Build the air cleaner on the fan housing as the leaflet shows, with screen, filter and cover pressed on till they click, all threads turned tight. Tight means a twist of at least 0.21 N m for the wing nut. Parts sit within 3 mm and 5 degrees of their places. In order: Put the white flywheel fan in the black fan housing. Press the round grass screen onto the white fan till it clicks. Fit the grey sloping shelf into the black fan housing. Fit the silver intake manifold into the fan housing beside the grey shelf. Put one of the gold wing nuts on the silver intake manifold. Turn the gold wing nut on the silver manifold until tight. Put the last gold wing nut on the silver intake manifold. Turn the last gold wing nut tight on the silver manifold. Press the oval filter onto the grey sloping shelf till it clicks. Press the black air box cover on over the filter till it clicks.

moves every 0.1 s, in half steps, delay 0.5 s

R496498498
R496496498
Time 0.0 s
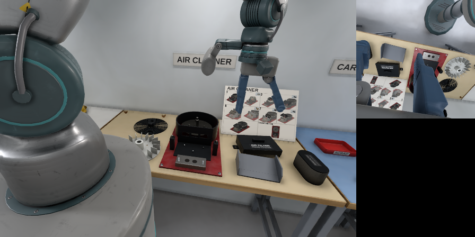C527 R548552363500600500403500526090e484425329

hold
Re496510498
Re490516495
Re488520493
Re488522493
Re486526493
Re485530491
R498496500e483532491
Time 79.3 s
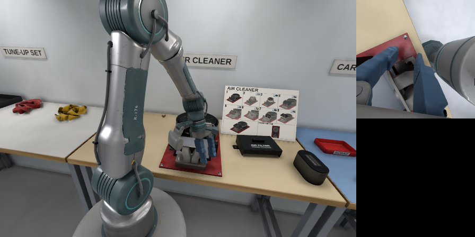C527 R529621386522594474423500436040e476493349

R536508504
R514516499
R499510486
R493502476
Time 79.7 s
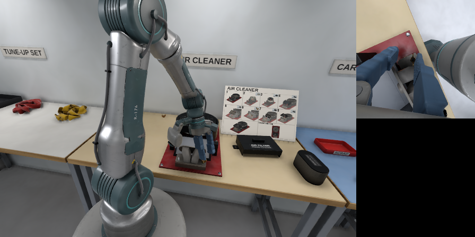C527 R530618388522594474423501436040e476493349

R485498475
R473498478
R468498492
R470498504
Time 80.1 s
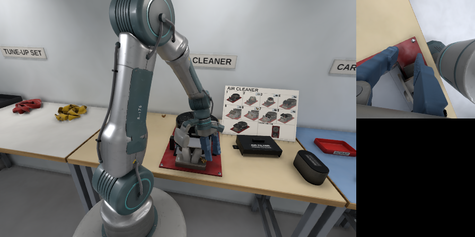C527 R536620388522594474423500436040e479494351

R481498519
R489498523
R495490516
R504482502
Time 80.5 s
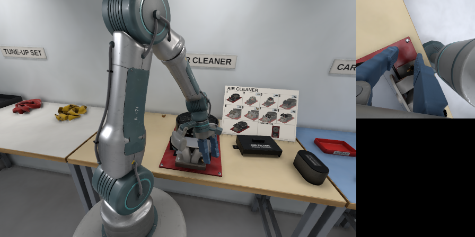C527 R532621384522594474423501436040e477493348

R526482498
R544492501
R536508502
R514516499
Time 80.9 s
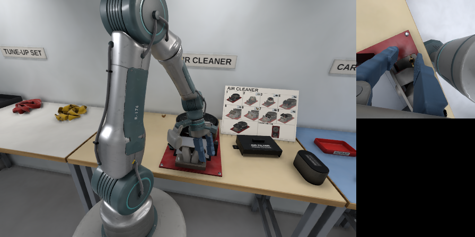C527 R529620388522594474423501436040e476493349

R499510486
R493502476
R485498475
R473498480
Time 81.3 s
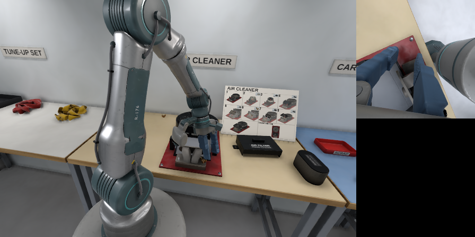C527 R536619389522594474423500436040e479493351

R468498492
R470498504
R479498519
R489498523
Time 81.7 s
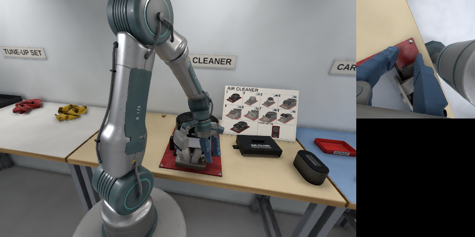C527 R535621386522594475423501436040e479493350

R495490514
R504482502
R526482498
R544492501
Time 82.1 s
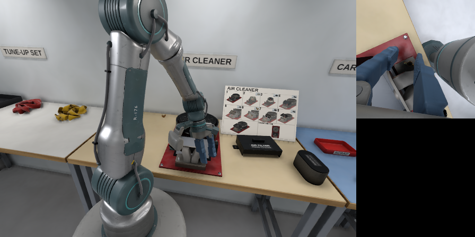C527 R529620386522594474423501436040e476493349

R536508504
R514516499
R499512486
R493502476
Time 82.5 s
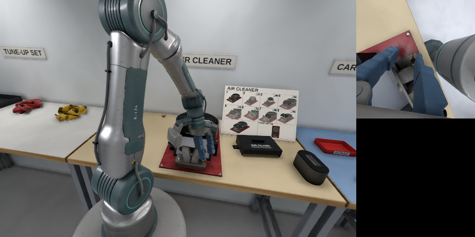C527 R531618388522594474423501436040e476493349

R485498475
R473498480
R468498492
R470498502
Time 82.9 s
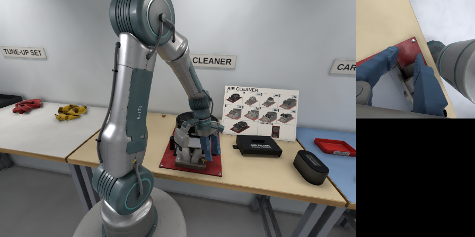C527 R536621388522594474423500436040e479494351

R482498507
hold
hold
hold
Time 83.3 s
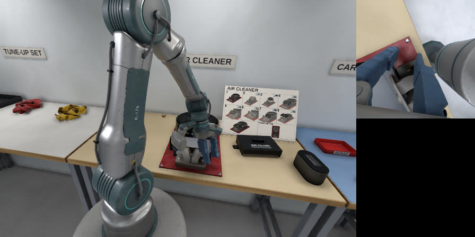C527 R532621385522594474423501436040e477493349

R495498510
R495496520500500502500
R497488516
R504482504
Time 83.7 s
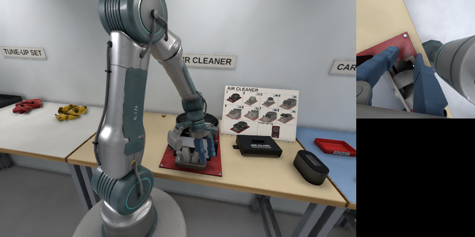C527 R529621386522594474423501436040e476493348

R526484498
R544494501
R536508502
R512516499
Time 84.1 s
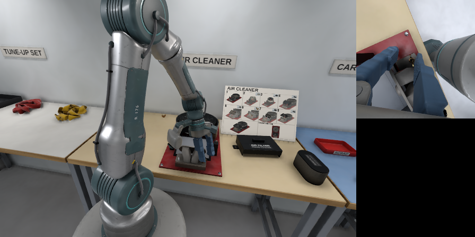C527 R529620388521594474423500436040e476493350

R499510486
R495502476
R486498473
R473498480
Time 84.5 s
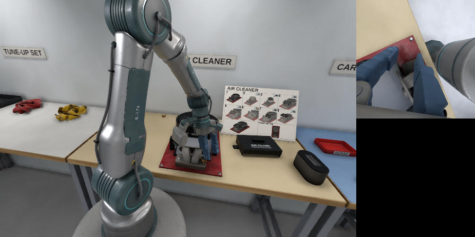C527 R535619389521594474423500436040e479494351

R466498492
R470498506
R481498519
R489496523
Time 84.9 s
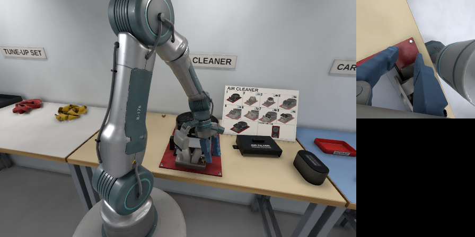C527 R535621386521594474423500436040e479493351

R495488514
R504482502
R526484498
R544494501
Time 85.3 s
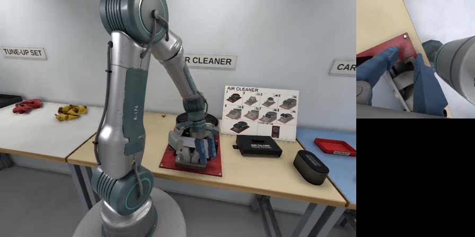C527 R529621386522594474423500436040e476493349

R536508502
R514516499
R499510486
R493502476
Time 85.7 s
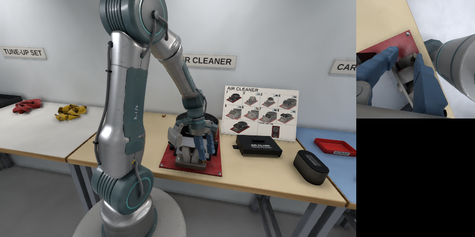C527 R530619388521594474423500436040e476493349

R485498475
R473498480
R468498492
R470498506
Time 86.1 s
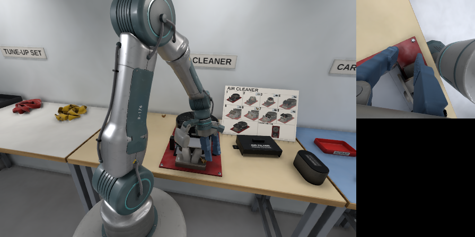C527 R536621388521594474423500436040e480494352

R479498519
R489496523
R497488514
R504482502
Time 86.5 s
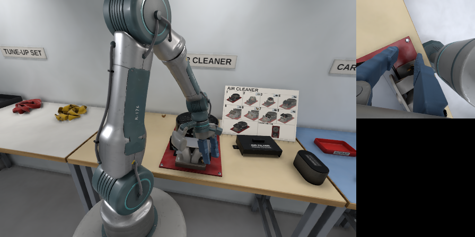C527 R531621385522594474423500436040e477493348

R526484498
R544494501
R536508502
R514516499
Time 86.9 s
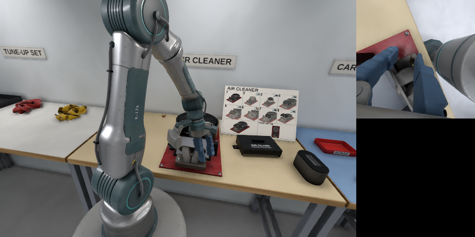C527 R529620388522594474423500436040e476493350

R499510486
R493502476
R485498475
R473498480
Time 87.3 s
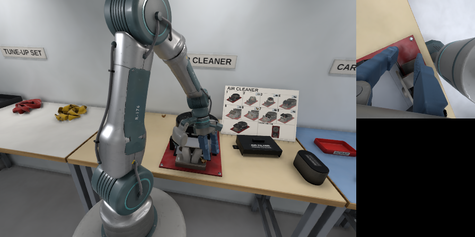C527 R535619389521594474423500436040e479494351

R466498492
R470498504
R481498519
R489496523
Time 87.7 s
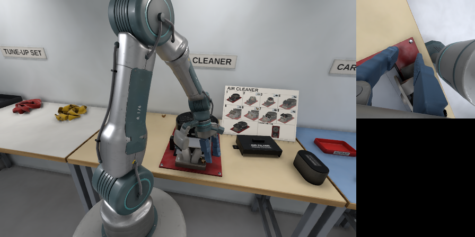C527 R535621386521594474423500436040e478493350

R495488514
R504482502
R526484498
R544494501
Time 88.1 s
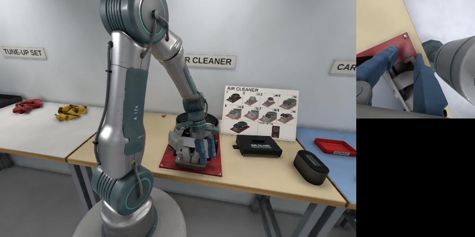C527 R529621386522594474423500436040e476493349

R536508502
R514516499
R499510486
R493502476
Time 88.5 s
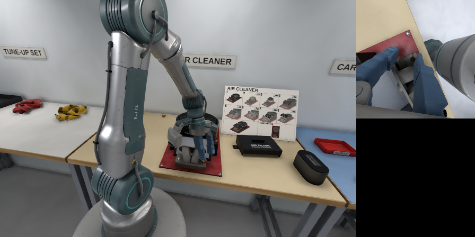C527 R531619388521594474423500436040e476493349

R485498475
R473498480
R468498492
R470498506
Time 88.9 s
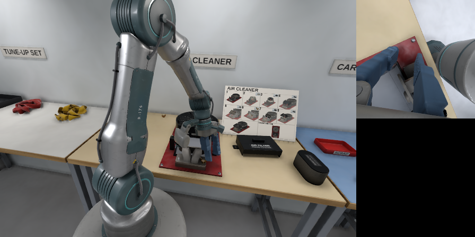C527 R535621388521594474423500436040e480494352

R481498519
R489496523
R495488514
R504482502
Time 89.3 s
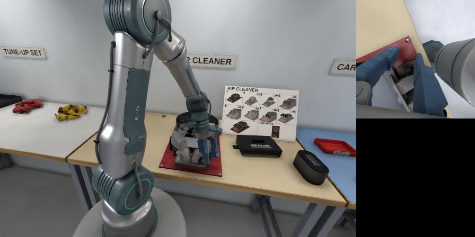C527 R531621384522594474423500436040e477493349

R526484498
R546494501
R536506504
R512516499
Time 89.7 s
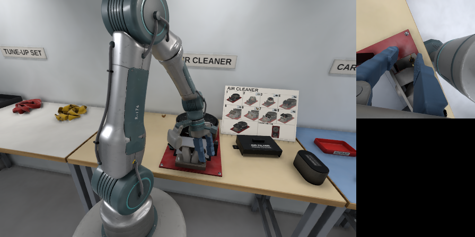C527 R529621388522594474423500436040e477493350

R499510486
R497502476
R497498480
hold
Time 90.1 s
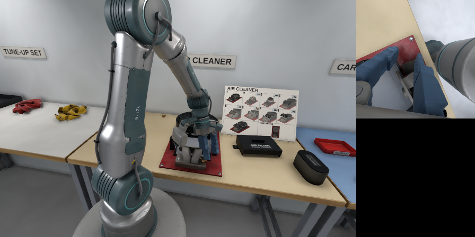C527 R535619389521594474423500436040e479494351

hold
hold
R498498496500504500500
R494498492498514500500
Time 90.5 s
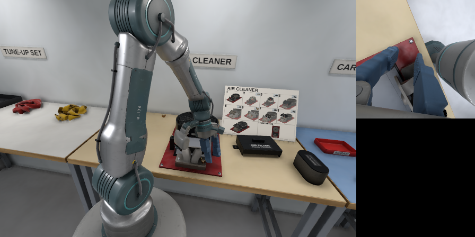C527 R535621386521594474423500436040e479493350

R491498489498522500500
R489498489500526498500
R487498489500528500500
R485498491500530500500
R484498493500530500500
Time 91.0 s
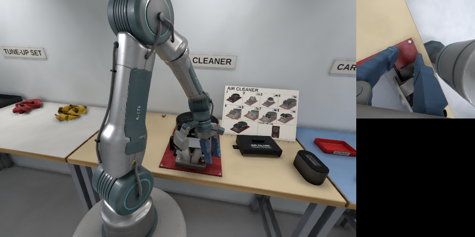C527 R535621386521594474422500437040e479493350

R484498495500530500500
R484498497500530500500
R484498499500526500500
R486498503500516500500
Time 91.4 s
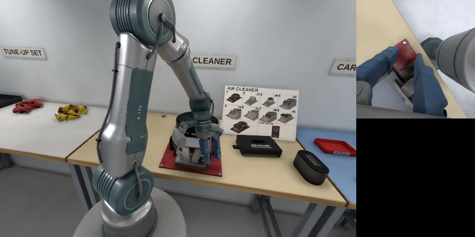C527 R533621384515594469411500455040e480494352

R488498505
R489498509
R491498512
R498498498
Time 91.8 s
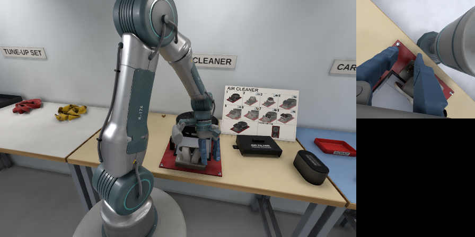C527 R530621383509594467403500476040e481494353

R498498496
hold
hold
hold
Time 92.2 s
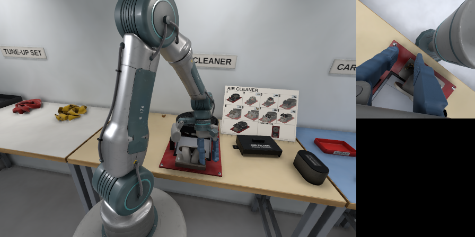C527 R529621384507594466402500480040e481494353

R500498500500500500500
R496498502
R493498510
R489498517
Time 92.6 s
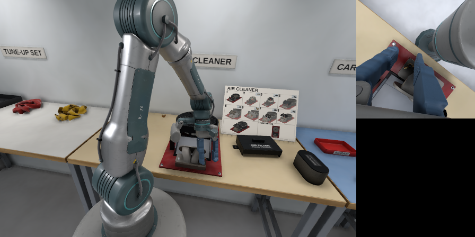C527 R528621384507594466402500480040e481494353

R489498521
R489498523
hold
hold
hold
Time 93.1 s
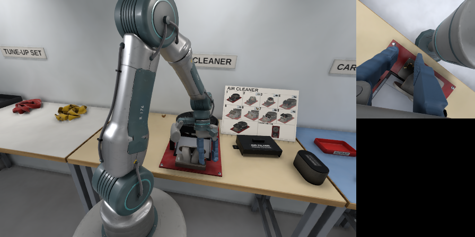C527 R528621384507593465402500480040e481495354

R496484508506500502500
R498466496506500502506
R500432494
R498410496502504500500
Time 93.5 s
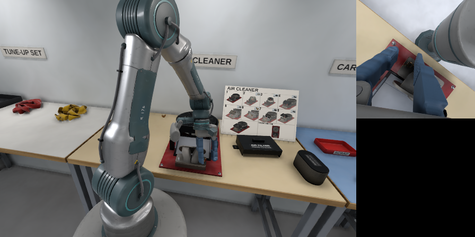C527 R528621385507593464402500480040e481495355

R491404517500518502500
R479414543498534504500
R468442572496552508500
R458470592493564510500
R454490603491570510500
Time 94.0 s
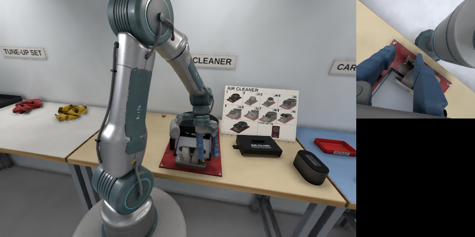C527 R528611384507594466402500480046e476492347

R452496605493572510500
R452498603495574510500
R454498603495574510500
R454498607495572510500
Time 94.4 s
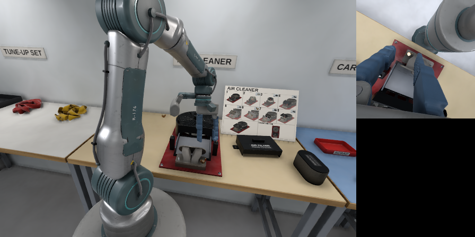C527 R523596396494593465400497509046e479494352

R453500609495572510500
R454500607495574510500
R454498607495574510500
R455498610497572510500
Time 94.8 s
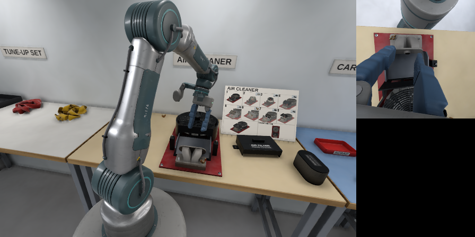C527 R515596415473591468415493552046e485498363

R457500612500568508500
R459500612504564506500
R457498612508562506500
R459498610508562506500
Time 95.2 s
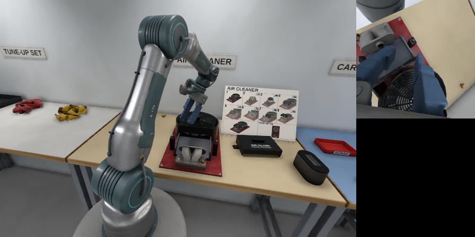C527 R506595438454588484453491588046e489503373

R461498610508562504500
R461500612508562504500
R461500610508562504500
R463500610508562504500
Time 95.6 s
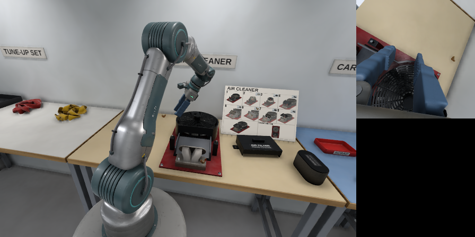C527 R497595462447585507500491600046e489506379

R464500608510560505500
R466506608510560505500
R466514602508558504500
R471532584506550504500
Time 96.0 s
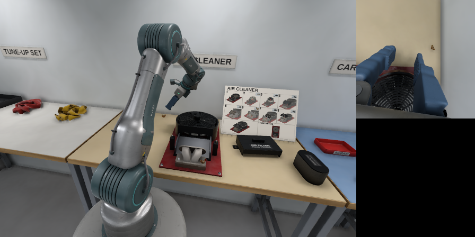C527 R489595485453582533542487590046e485507382

R478548563506538502500
R488562539504524500500
R493568522504514500500
R496572508
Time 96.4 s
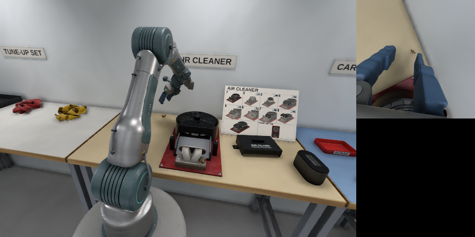C527 R482595509469578555576486563046e479509388

R498570500
R498560498500502500500
R498544498
R498522498
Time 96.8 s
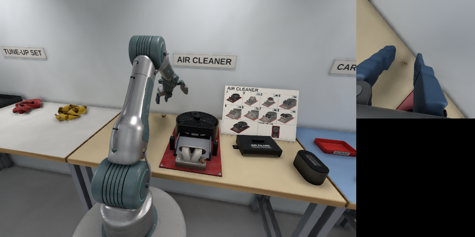C527 R477607524485576564591486538046e474517399

hold
hold
hold
hold
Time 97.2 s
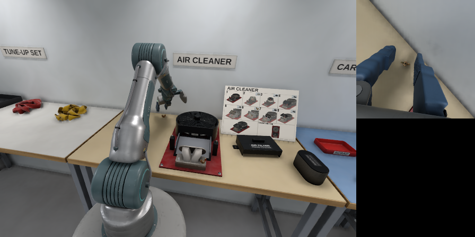C527 R477621525486575564592486536046e474522403

R500504500502496500500
R502510502502494500500
R504514504502494500500
R502514506502494500500
R502524502
